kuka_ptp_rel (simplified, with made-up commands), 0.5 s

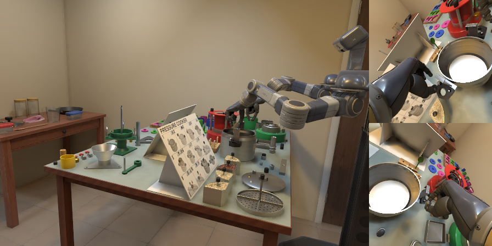R joints 33 99 -87 107 63 -89 88, 493 -103 215, -1 0 -100, 98 -22 -1, 1, tips 16 36 125, 15 60 126, 7 45 63, -10 43 56, -22 42 50. L joints 44 85 -76 96 71 -70 24, 549 128 212, 0 0 -100, -89 46 0, 15, tips 15 -25 124, 15 -68 125, 6 -43 74, -10 -40 66, -21 -39 59. Torso joints 558. Base. Camera 327 1441 493, 35 -91 -21, -93 -37 4

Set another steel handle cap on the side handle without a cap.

R: PTP_REL {A1 0.10, A2 -6.72, A3 -7.32, A4 -5.38, A5 -8.69, A6 4.86, A7 1.23}
R: GRIP(0.0)
L: PTP_REL {A1 3.31, A2 -0.26, A3 -0.82, A4 20.24, A5 -4.51, A6 -5.52, A7 16.79}
L: GRIP(15.3)
SET_torso({t1 2.7})
